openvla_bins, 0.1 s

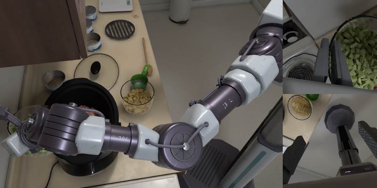R 111 -366 847, -1 61 79, 58 -64 50, 104. L -347 127 670, -69 25 68, 50 -52 69, 7. Camera 1869, 1 -61 -79

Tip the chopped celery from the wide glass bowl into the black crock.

128 128 128 128 128 128 255 128 127 128 127 127 129 0
